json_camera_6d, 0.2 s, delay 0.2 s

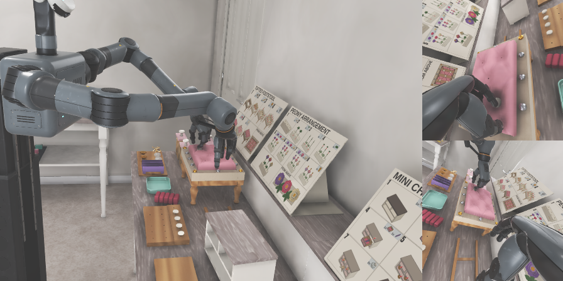R 35 66 1336, -8 94 32, 30 -28 91, 76, tips 17 1 124, 28 93 125, 6 93 125, -13 40 66. L -61 14 1736, -17 83 53, -76 -45 46, 14, tips 17 -23 123, 25 -63 123, 6 -44 74, -13 -40 67. Base. Camera 759, 8 -95 -32
{"right": {"position": [0.035, 0.066, 1.336], "rotation": [-0.949, -0.174, 0.264, 0.305, -0.278, 0.911], "gripper": 0.076, "thumb": [0.017, 0.001, 0.124], "index": [0.028, 0.093, 0.125], "middle": [0.006, 0.093, 0.125], "ring": [-0.013, 0.040, 0.066]}, "left": {"position": [-0.061, 0.014, 1.736], "rotation": [-0.624, 0.323, -0.711, -0.762, -0.453, 0.463], "gripper": 0.014, "thumb": [0.017, -0.023, 0.123], "index": [0.025, -0.063, 0.123], "middle": [0.006, -0.044, 0.074], "ring": [-0.013, -0.040, 0.067]}, "base": [0.000, 0.000, 0.000]}

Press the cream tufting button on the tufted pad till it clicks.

{"right": {"position": [0.037, 0.066, 1.338], "rotation": [-0.949, -0.175, 0.264, 0.305, -0.277, 0.911], "gripper": 0.076, "thumb": [0.018, 0.001, 0.124], "index": [0.028, 0.093, 0.125], "middle": [0.006, 0.093, 0.125], "ring": [-0.013, 0.040, 0.066]}, "left": {"position": [-0.064, 0.012, 1.738], "rotation": [-0.625, 0.320, -0.712, -0.759, -0.464, 0.458], "gripper": 0.022, "thumb": [0.017, -0.022, 0.123], "index": [0.026, -0.079, 0.126], "middle": [0.006, -0.044, 0.074], "ring": [-0.013, -0.041, 0.066]}, "base": [0.000, 0.000, 0.000]}
